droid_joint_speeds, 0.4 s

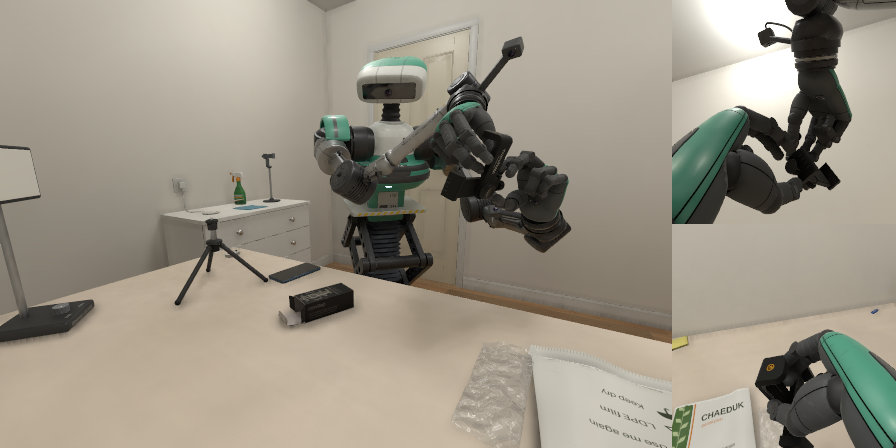R joints 72 -1 -34 74 -19 -99 105, 712 -91 1071, 66 13 -74, 29 -95 10, 23, tips 15 28 124, 25 67 125, 6 65 125, -10 43 56, -22 42 50. L joints 50 0 -18 53 -32 53 74, 672 -34 1032, 40 -92 2, -16 -9 -98, 28, tips 15 -25 124, 24 -68 125, 6 -68 125, -10 -40 66, -22 -39 60. Torso joints 217. Camera 1100 -379 1077, -97 16 -20, 17 98 -3

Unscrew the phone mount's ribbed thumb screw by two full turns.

[0.00, 0.00, 0.00, 0.00, 0.00, 0.00, 0.00, 0.92, 0.000, 0.000, 0.000, 0.001, -0.003, -0.001, 0.000, 0.000, 0.000, 0.000, 0.000, 0.000, 0.000, 0.000, 0.000, -0.04, -0.02, 0.01, 0.05, 0.01, -0.06, -0.01, 0.77, 0.000, -0.013, 0.000, 0.000, 0.009, 0.000, 0.000, 0.013, 0.000, 0.000, 0.000, 0.000, 0.000, 0.000, 0.000, 0.000]
